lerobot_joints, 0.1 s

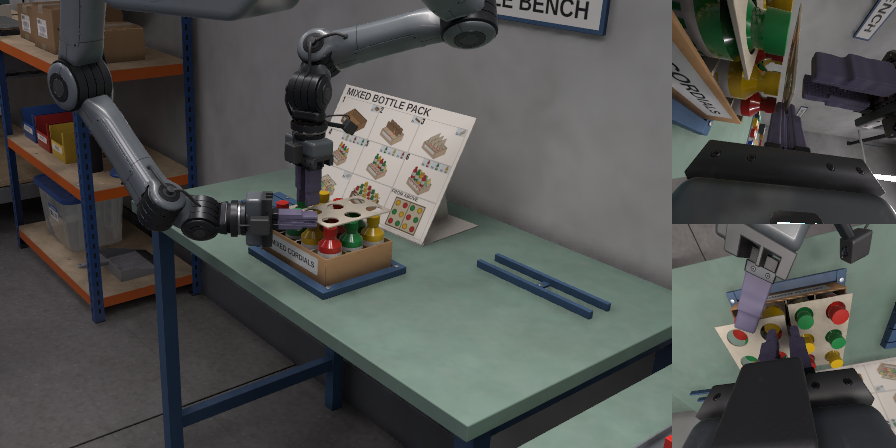R joints 61 18 -110 111 -72 -36 26, 245 -57 159, 1 0 -100, 42 91 0, 18. L joints 7 22 -101 74 47 26 -61, 201 -89 133, 50 -86 -1, 0 -1 100, 2. Torso joints 668. Base. Camera -1078 -790 704, 83 42 -37, 46 -89 3
{"right_j1.pos": 60.7, "right_j2.pos": 18.4, "right_j3.pos": -109.9, "right_j4.pos": 110.7, "right_j5.pos": -71.9, "right_j6.pos": -36.5, "right_j7.pos": 26.2, "right_grip.pos": 20, "left_j1.pos": 7.1, "left_j2.pos": 21.7, "left_j3.pos": -101.3, "left_j4.pos": 74.0, "left_j5.pos": 46.6, "left_j6.pos": 26.3, "left_j7.pos": -61.0, "left_grip.pos": 2, "t1.pos": 668.4, "forward.pos": 0.0, "left.pos": 0.0, "turn_left.pos": 0.0}

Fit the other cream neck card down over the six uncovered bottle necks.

{"right_j1.pos": 67.4, "right_j2.pos": 17.1, "right_j3.pos": -115.5, "right_j4.pos": 116.8, "right_j5.pos": -72.7, "right_j6.pos": -36.6, "right_j7.pos": 35.0, "right_grip.pos": 20, "left_j1.pos": 7.0, "left_j2.pos": 21.5, "left_j3.pos": -101.2, "left_j4.pos": 73.7, "left_j5.pos": 46.5, "left_j6.pos": 26.4, "left_j7.pos": -60.9, "left_grip.pos": 0, "t1.pos": 669.4, "forward.pos": 0.0, "left.pos": 0.1, "turn_left.pos": 0.0}
